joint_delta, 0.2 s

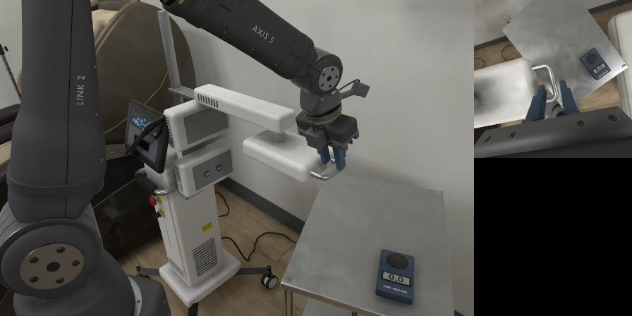R joints 57 25 101 7 35 -17, 323 -435 944, 23 -24 -94, -71 -71 0, 27. Camera -299 -303 1323, 86 10 -50, 7 -99 -8

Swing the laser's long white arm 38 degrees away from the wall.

R498531498504470497500
